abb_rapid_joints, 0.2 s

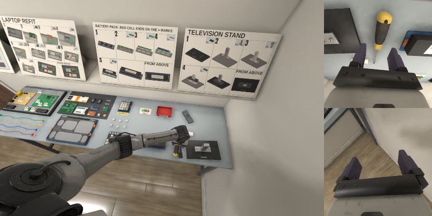R joints -51 -8 20 119 55 -28 127, 171 -311 119, 77 2 -63, -1 -100 -5, 94. L joints 28 16 -47 71 31 -82 61, 500 138 75, 0 0 -100, -42 91 0, 56. Torso joints 574. Base. Head 40 56. Camera 215 46 912, 43 36 -83, 64 -77 0
T_ROB_R: MoveAbsJ [-50.8,-8.0,20.1,118.9,54.8,-27.7,127.4], vmax, fine, tool0;
T_ROB_R: g_MoveTo 94.0;
T_ROB_L: MoveAbsJ [28.1,15.5,-47.3,71.2,30.5,-82.2,61.2], vmax, fine, tool0;
T_ROB_L: g_MoveTo 55.6;
Set_torso [574.3];
Set_base [0.0,0.0,0.0];
Set_head [40.0,55.9];

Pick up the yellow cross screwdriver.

T_ROB_L: MoveAbsJ [28.0,15.6,-47.1,71.3,30.5,-82.2,61.4], vmax, fine, tool0;
Set_base [0.1,0.0,0.0];
Set_head [39.9,55.9];
